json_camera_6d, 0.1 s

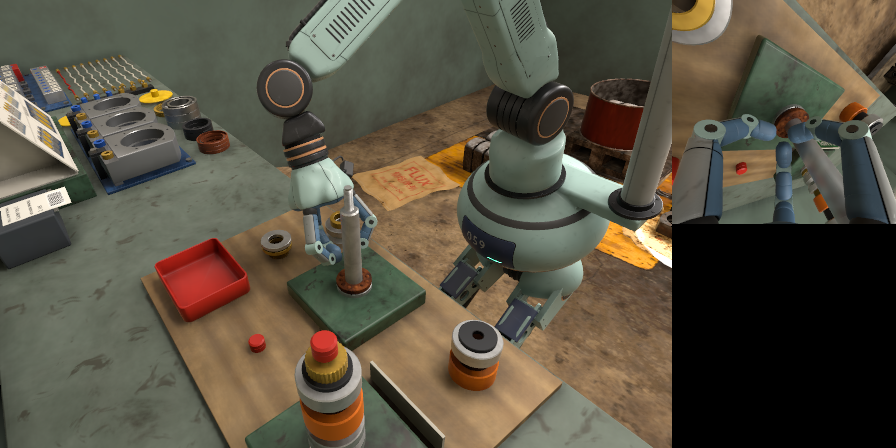R 11 52 652, 32 92 22, 47 4 -88, 14, tips 0 -18 130, 12 7 129, -12 7 129. Base. Camera 1365, -7 -80 -60
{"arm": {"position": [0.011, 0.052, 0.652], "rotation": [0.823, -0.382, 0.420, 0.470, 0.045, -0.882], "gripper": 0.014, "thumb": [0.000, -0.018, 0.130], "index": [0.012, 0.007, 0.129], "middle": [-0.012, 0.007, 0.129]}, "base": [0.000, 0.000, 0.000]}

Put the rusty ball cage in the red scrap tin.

{"arm": {"position": [0.011, 0.052, 0.652], "rotation": [0.823, -0.382, 0.420, 0.470, 0.045, -0.882], "gripper": 0.023, "thumb": [0.000, -0.020, 0.133], "index": [0.018, 0.010, 0.133], "middle": [-0.017, 0.010, 0.133]}, "base": [0.000, 0.000, 0.000]}
